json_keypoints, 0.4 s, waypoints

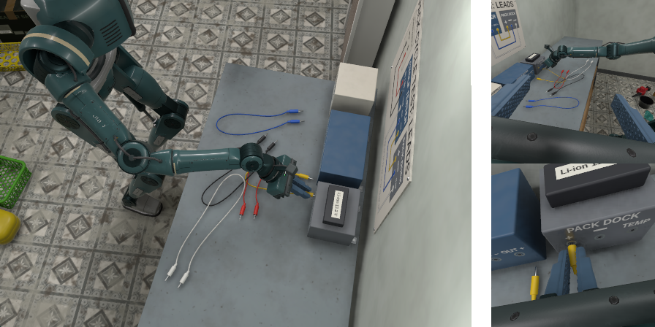R 739 -304 875, 76 -1 -65, -1 -100 0, 10. L 371 218 1183, 26 -94 -22, -96 -22 -20, 110. Base. Camera 711 -874 2043, -12 47 -88, 97 23 -1
{"right": {"points": [647.6, -303.0, 952.4, 739.2, -289.1, 874.7, 738.9, -319.3, 874.8]}, "left": {"points": [340.1, 331.1, 1209.2, 309.2, 203.9, 1170.5, 433.5, 232.5, 1195.9]}, "base": [0.0, 0.0, 0.000]}

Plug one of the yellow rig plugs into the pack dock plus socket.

{"right": {"points": [658.9, -302.1, 952.0, 750.9, -293.5, 874.8, 750.7, -313.5, 874.9]}, "left": {"points": [340.5, 331.1, 1209.1, 309.7, 203.9, 1170.4, 433.9, 232.5, 1195.8]}, "base": [-0.1, -0.1, 0.000]}
